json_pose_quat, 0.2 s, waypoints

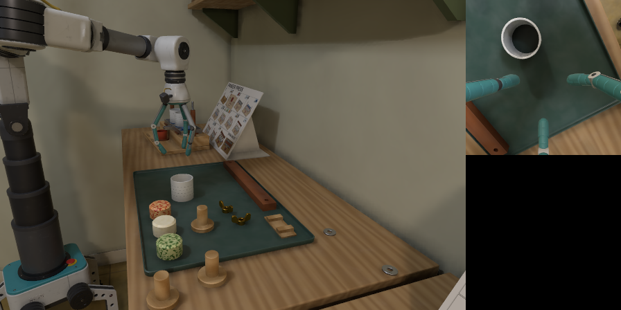R 367 -552 128, 0 0 -100, -15 99 0, 73, tips 0 -43 199, 37 21 199, -37 22 199. Base. Camera -89 -1382 426, 60 74 -32, 78 -63 1
{"arm": {"position": [0.367, -0.552, 0.128], "rotation": [0.001, -0.076, 0.997, 0.002], "gripper": 0.073, "thumb": [0.000, -0.043, 0.199], "index": [0.037, 0.021, 0.199], "middle": [-0.037, 0.022, 0.199]}, "base": [0.000, 0.000, 0.000]}

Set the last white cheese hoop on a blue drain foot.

{"arm": {"position": [0.339, -0.609, 0.110], "rotation": [0.000, -0.068, 0.998, -0.002], "middle": [-0.038, 0.022, 0.199]}}
